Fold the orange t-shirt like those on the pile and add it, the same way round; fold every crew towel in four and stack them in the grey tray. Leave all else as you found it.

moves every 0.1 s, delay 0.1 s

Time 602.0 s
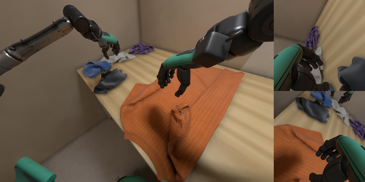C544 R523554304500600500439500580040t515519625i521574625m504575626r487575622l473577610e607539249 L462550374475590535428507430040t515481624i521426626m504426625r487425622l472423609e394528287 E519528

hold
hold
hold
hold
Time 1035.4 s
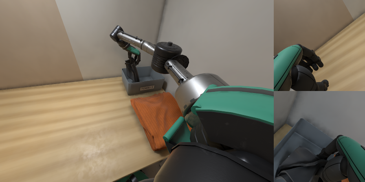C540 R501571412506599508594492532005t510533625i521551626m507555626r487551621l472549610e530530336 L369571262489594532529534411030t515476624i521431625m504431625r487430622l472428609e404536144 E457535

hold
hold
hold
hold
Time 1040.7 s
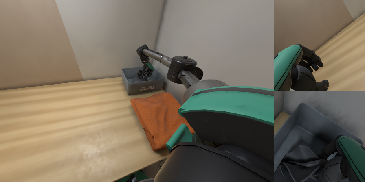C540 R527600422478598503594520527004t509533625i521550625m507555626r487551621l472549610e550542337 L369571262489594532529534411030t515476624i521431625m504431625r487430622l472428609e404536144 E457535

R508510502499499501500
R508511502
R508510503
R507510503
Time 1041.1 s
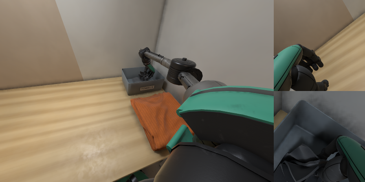C540 R530605423477597502594522528004t509533625i521550625m507555626r487551621l472549610e550544336 L369571262489594532529534411030t515476624i521431625m504431625r487430622l472428609e404536144 E457535

R507510502499499501500
R506510502
R506509502
R505508501
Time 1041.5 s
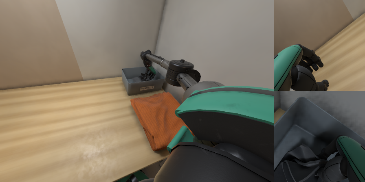C540 R533609424476597500593523528004t509533625i521550625m507555626r487551621l472549610e549545336 L369571262489594532529534411030t515476624i521431625m504431625r487430622l472428609e404536144 E457535

R505508501500499500500
R505507501
R504506501
R503505500
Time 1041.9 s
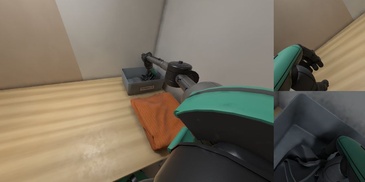C540 R535613425476597500593523529004t509533625i521550625m507555626r487551621l472549610e548547336 L369571262489594532529534411030t515476624i521431625m504431625r487430622l472428609e404536144 E457535

R503505500
R502505501500499500500
R502504501
R501503500
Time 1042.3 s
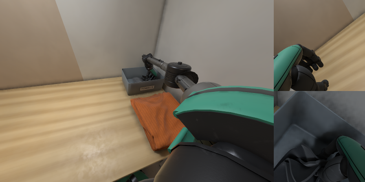C540 R536614425476597500593522529004t509533625i521550625m507555626r487551621l472549610e547548336 L369571262489594532529534411030t515476624i521431625m504431625r487430622l472428609e404536144 E457535

R502502500
R501502500
hold
hold
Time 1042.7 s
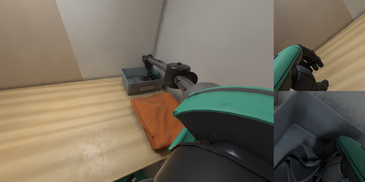C540 R537616426476597500593522530004t509533625i521550625m507555626r487551621l472549610e547548336 L369571263489594533529534411030t515476624i521431625m504431625r487430622l472428609e404536144 E457535

hold
R500499500
R500498500
R500497500500500499500
R500495500
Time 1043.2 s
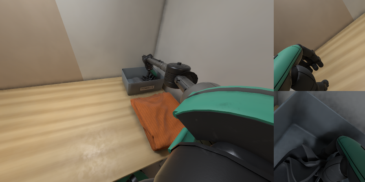C540 R537615425476597500593522530004t509533625i521550625m507555626r487551621l472549610e547548336 L369571263489594532529534411030t515476624i521431625m504431625r487430622l472428609e404536144 E457535

R499493500500501499500
R499491500501501498500
R499489500501501497500
R500487499501501497500
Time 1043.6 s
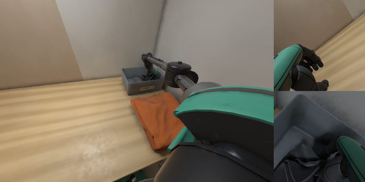C540 R536613426479598501593520529004t509533625i521550625m507555626r487551621l472549610e548547336 L369571262489594532529534411030t515476624i521431625m504431625r487430622l472428609e404536144 E457535

R499485500501501497500
R499484500501501497500
R499484500501501497500
R500484500501501497500
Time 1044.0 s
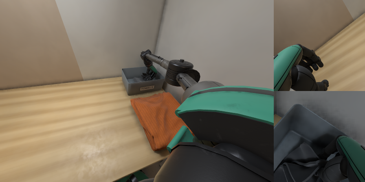C540 R536606426484599503595515528004t509533625i521550625m507555626r487551621l472549610e548545336 L369571262489594532529534411030t515476624i521431625m504431625r487430622l472428609e404536144 E457535

R501483500502501496500
R501483500502502496500
R501484501502502496500
R501484501502501497500e501491501
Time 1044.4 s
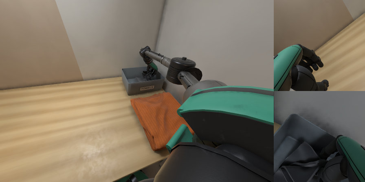C540 R537600426489599506596509526004t509533625i521550626m507555626r487551621l472549610e549543337 L369571262489594532529534411030t515476624i521431625m504431625r487430622l472428609e404536144 E457535

R501484500502501497500
R502483500502502496500
R502484500502502496500
R502484501502501497500
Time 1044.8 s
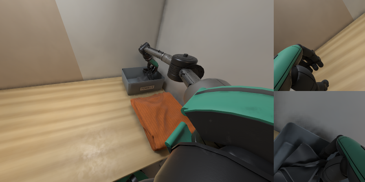C540 R538593426494599509597503524005t509533625i521550626m507555626r487551621l472549610e550539337 L369571262489594532529534411030t515476624i521431625m504431625r487430622l472428609e404536144 E457535

R502484501502501498500
R503484501502502498500
R503484501502502497500
R504484501502501497500
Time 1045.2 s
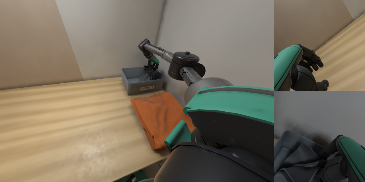C540 R539587427497599512597500522005t509533625i521550626m507555626r487551621l472549610e550537337 L369571262489594532529534411030t515476624i521431625m504431625r487430622l472428609e404536144 E457535

R504484501502501497500
R504485501
R504486501501502498500
R505488502502502498500
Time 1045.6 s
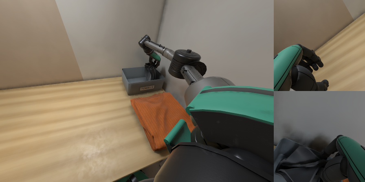C540 R540581427501599514598496521005t509533625i521550626m507555626r487551621l472549610e550535337 L369571262489594532529534411030t515476624i521431625m504431625r487430622l472428609e404536144 E457535

R505489502
R505491501501501499500
R505493501501501499500
R504495501
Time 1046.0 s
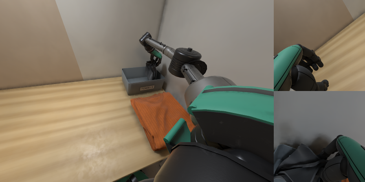C540 R542577428503599516598494519005t509533625i521550626m507555626r487551621l472549610e550534337 L369571262489594532529534411030t515476624i521431625m504431625r487430622l472428609e404536144 E457535

R503497501
R502498500
R501498500
hold
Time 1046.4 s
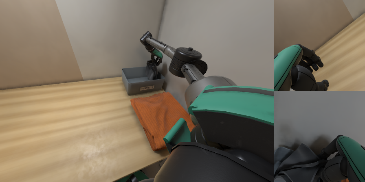C540 R544576428504599516598493519005t509533625i521550626m507556626r487552621l472549610e550534337 L369571262489594532529534411030t515476624i521431625m504431625r487430622l472428609e404536144 E457535

hold
hold
hold
hold
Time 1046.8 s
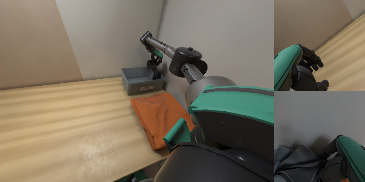C540 R544575429504599516598493519005t509533625i521550626m507556626r487552621l472549610e550533337 L369571262489594532529534411030t515476624i521431625m504431625r487430622l472428609e404536144 E457535

hold
hold
hold
hold
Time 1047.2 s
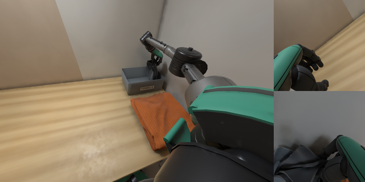C540 R544575429504599516598493519005t509533625i521550626m507556626r487552621l472549610e550533337 L369571262489594532529534411030t515476624i521431625m504431625r487430622l472428609e404536144 E457535

hold
hold
hold
hold
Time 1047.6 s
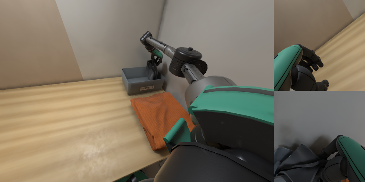C540 R544575429504599516598493519005t509533625i521550626m507556626r487552621l472549610e550533337 L369571262489594532529534411030t515476624i521431625m504431625r487430622l472428609e404536144 E457535

hold
hold
hold
hold
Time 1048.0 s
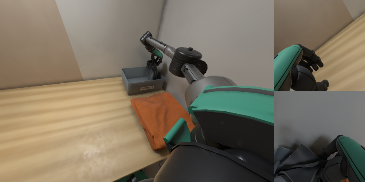C540 R544575429504599516598493519005t509533625i521550626m507556626r487552621l472549610e550533337 L369571262489594532529534411030t515476624i521431625m504431625r487430622l472428609e404536144 E457535

hold
hold
hold
hold
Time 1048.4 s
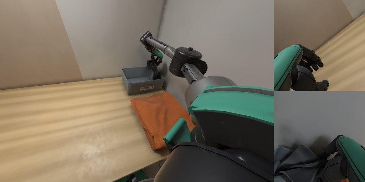C540 R544575429504599516598493519005t509533625i521550626m507556626r487552621l472549610e550533337 L369571262489594532529534411030t515476624i521431625m504431625r487430622l472428609e404536144 E457535

hold
R500500500
hold
R501501499501500499500
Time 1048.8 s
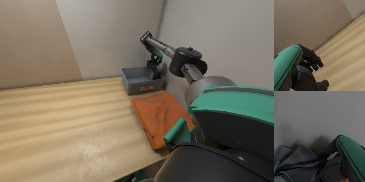C540 R544575429504599516598493519005t509533625i521550626m507556626r487552621l472549610e550533337 L369571262489594532529534411030t515476624i521431625m504431625r487430622l472428609e404536144 E457535

R502502498
R503503498500500498500
R502503498500500498500
R502504498500500497500
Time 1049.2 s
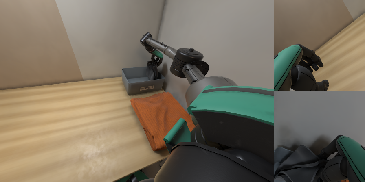C540 R544576428506598517598491519005t509533625i521550626m507556626r487552621l472549610e551534337 L369571262489594532529534411030t515476624i521431625m504431625r487430622l472428609e404536144 E457535

R503506498500500497500
R503507498500500497500
R502507498500500497500
R502508497500500496500
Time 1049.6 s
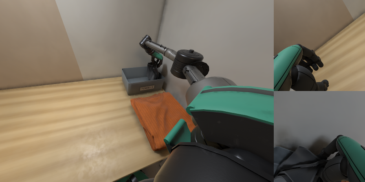C540 R546579427509598517597488519005t509533625i521550626m507556627r487552621l472549610e552535337 L369571262489594532529534411030t515476624i521431625m504431625r487430622l472428609e404536144 E457535

R502509497500500496500
R502511498500500496500
R501513498
R499512498501500498500
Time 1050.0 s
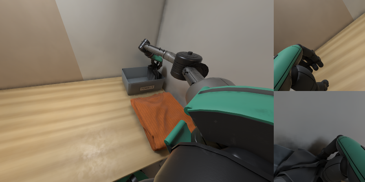C540 R547583426515598517597482519005t509533625i521550626m507556627r487552622l472549610e553537337 L369571262489594532529534411030t515476624i521431625m504431625r487430622l472428609e404536144 E457535

R498509498
R494505498500501499500
R489503496499501500500
R485502495499500500500e491497502
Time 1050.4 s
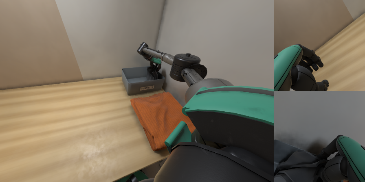C540 R545587426516597517597481518005t509533625i521550626m507556627r487552622l472549610e552539337 L369571262489594532529534411030t515476624i521431625m504431625r487430622l472428609e404536144 E457535

R485502495499499500500
R486503495499499499500
R487504495
R488505496499499500500
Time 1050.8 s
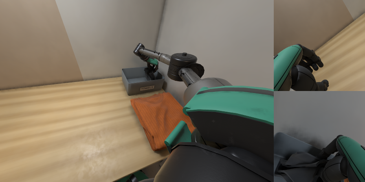C540 R539589423516597516596481519005t509533625i521550626m507556627r487552622l472549610e549538337 L369571263489594532529534411030t515476624i521431625m504431625r487430622l472428609e404536144 E457535

R489505496498499500500
R489506496
R488507496
R489508496499499500500
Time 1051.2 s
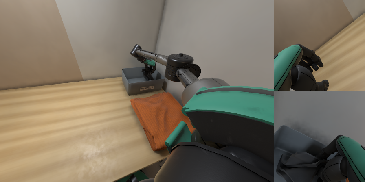C540 R535591422516598514596481520005t509533625i521550626m507556627r487552622l472549610e546539337 L369571263489594532529534411030t515476624i521431625m504431625r487430622l472428609e404536144 E457535

R490507497
R490507497
R489508496500499499500
R490509496499499499500
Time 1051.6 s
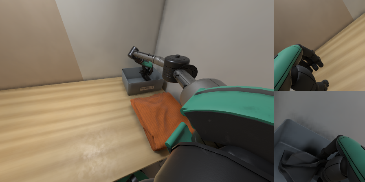C540 R530594420516598513596482521005t509533625i521550626m507556627r487552622l472549610e544541337 L369571263489594532529534411030t515476624i521431625m504431625r487430622l472428609e404536144 E457535

R490509497499499500500
R491509497
R491510497499499500500
R491510497
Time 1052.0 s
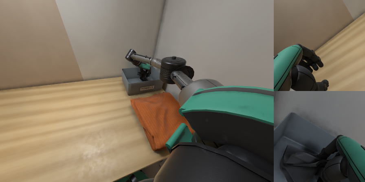C540 R526598419516598513596481522005t509533625i521550626m507556627r487552622l472549610e541543337 L369571263489594532529534411030t515476624i521431625m504431625r487430622l472428609e404536144 E457535

R491510497499499501500
R492509497
R492509497499499501500
R491510497
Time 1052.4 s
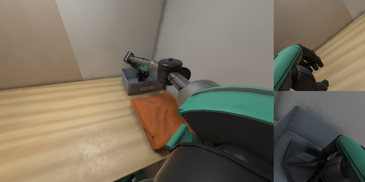C540 R522602418515598511596483524005t509533625i521550626m507556627r487552622l472549610e538545336 L369571263489594532529534411030t515476624i521431625m504431625r487430622l472428609e404536144 E457535

R491510497499499501500
R491510497499499501500
R492509497499499501500
R492509497499499501500
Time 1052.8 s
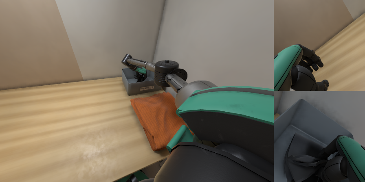C540 R519606417514599510595484525005t509533625i521550626m507556627r487552622l472549610e535547336 L369571263489594532529534411030t515476624i521431625m504431625r487430622l472428609e404536144 E457535

R492509497499499501500
R492509497499499501500
R493508498499499502500
R495507498499499502500
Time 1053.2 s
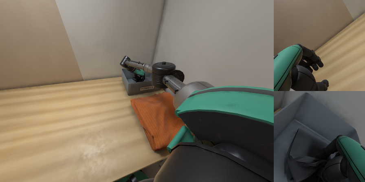C540 R515611415512599509595486527005t509533625i521550626m507556627r487552622l472549610e533548335 L369571263489594532529534411030t515476624i521431625m504431625r487430622l472428609e404536144 E457535

R495507498499499502500
R495506498499499502500
R496505499
R497504499499499501500
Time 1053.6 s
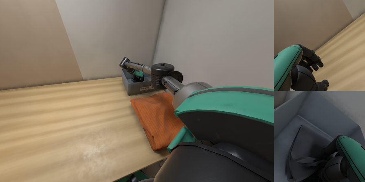C540 R513614415509599508595489528005t509533625i521550626m507556627r487552622l472549610e532550335 L369571263489594532529534411030t515476624i521431625m504431625r487430622l472428609e404536144 E457535

R497504499499499501500
R498503499499499501500
R498502499499500501500
R499501500
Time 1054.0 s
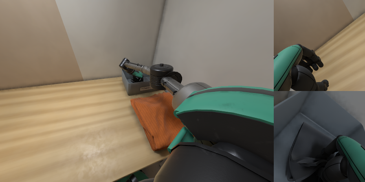C540 R512615414508599507595491529005t509533625i521550626m507556627r487552621l472549610e531550335 L369571263489594532529534411030t515476624i521431625m504431625r487430622l472428609e404536144 E457535

hold
R500500500
hold
hold
R499501499500500498500t511547475i497476487
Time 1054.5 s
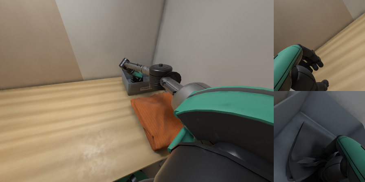C540 R512615414507600506595491529005t509533625i521550626m507556626r487552621l472549610e530551335 L369571263489594532529534411030t515476624i521431625m504431625r487430622l472428609e404536144 E457535

R498503499501500497500t509536484i498486493m497491495r501501499l499506501
R497504499t506510496i499506499m497506498r501509500l498515501
R498503499t506490500i500518500m498516499r500520501l499522500
R498501498t507486500i500520499m499515499r500518500l501519499
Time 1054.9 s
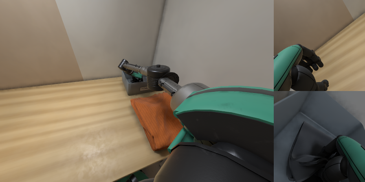C540 R511617414510599507595488529010t509534624i521556626m505561626r488558621l471559611e528551334 L369571263489594532529534411030t515476624i521431625m504431625r487430622l472428609e404536144 E457535

R498499499t506485500i500518499m499512499r500513499l502511499
R498497499t502492500i500509500m499504500r500505499l502505499
R496496499t500499500i500501500m499500500r500501500
R496495498i500497500m500498500
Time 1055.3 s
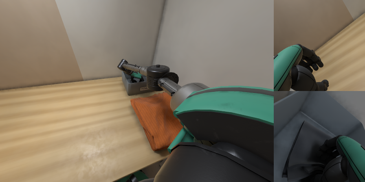C540 R510616414510599507595488529040t516519624i521575625m504574625r487573621l472574609e527551334 L369571263489594532529534411030t515476624i521431625m504431625r487430622l472428609e404536144 E457535

R496494498t499502500
R496491498
R495489498
R493487498
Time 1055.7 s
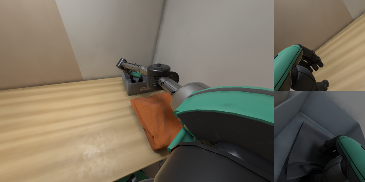C540 R508613413510599507595488529036t515521624i521572625m504572625r487573621l473575609e528550334 L369571263489594532529534411030t515476624i521431625m504431625r487430622l472428609e404536144 E457535

R492485497
R492482497e500489502
R495479498
R498476499
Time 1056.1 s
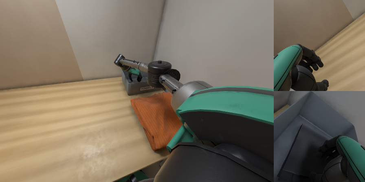C540 R505607412510599507595488529036t515521624i521572625m504572625r487573621l473575609e528547335 L369571263489594532529534411030t515476624i521431625m504431625r487430622l472428609e404536144 E457535

R500473499
R502470500
R504468501
R506467502
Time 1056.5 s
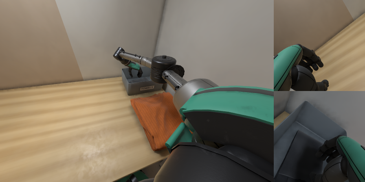C540 R505597412510599507595488529036t515521624i521572625m504572625r487573621l473575609e531542336 L369571262489594532529534411030t515476624i521431625m504431625r487430622l472428609e404536144 E457535

R508468503
R510471503500500499500
R509477502
R506487501
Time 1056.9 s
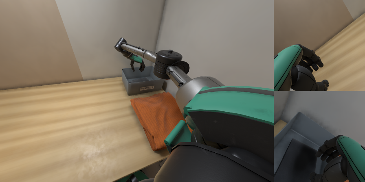C540 R508584413510599507595488529036t515521624i521572625m504572625r487573621l473575609e534537337 L369571263489594532529534411030t515476624i521431625m504431625r487430622l472428609e404536144 E457535

hold
hold
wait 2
R499498499500499500500
R498497498
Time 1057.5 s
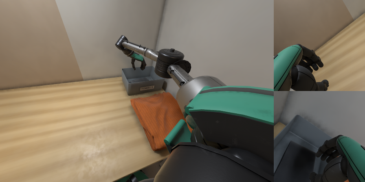C540 R509581413511599507595488529036t515521624i521572625m504572625r487573621l473575609e535536337 L369571262489594532529534411030t515476624i521431625m504431625r487430622l472428609e404536144 E457535

R496495497500497500500
R494494495500496500500
R491491493501494500500e510493500
R489489491501493500500
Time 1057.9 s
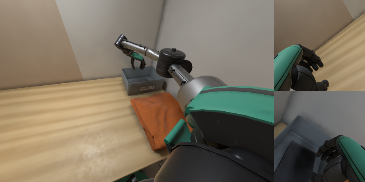C540 R508579412511599507594488532036t515521624i521572625m504572625r487573621l473575609e537535337 L369571262489594532529534411030t515476624i521431625m504431625r487430622l472428609e404536144 E457535

R487486489501491500500
R485485488500489500500
R484483487501488501500
R482483484501487501500
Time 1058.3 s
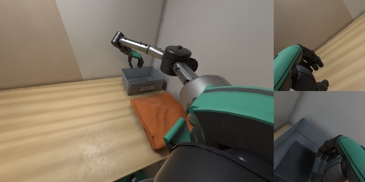C540 R503574408510599510589487544036t515521624i521572625m504572625r487573621l473575609e541533337 L369571263489594532529534411030t515476624i521431625m504431625r487430622l472428609e404536144 E457535

R481483482501485500500
R479484481501483500500
R480486480501482500500
R480489479502482499500e511495499
